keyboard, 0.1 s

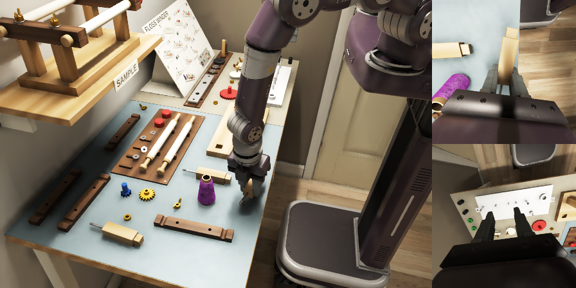R 304 500 1293, 1 100 0, -25 1 -97, 42. L 100 655 634, 13 98 12, 87 -6 -49, 27. Base. Camera 700, 1 63 78, 100 -1 0

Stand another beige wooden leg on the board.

L> a2 r5 w6 k1 e7 j3 x27
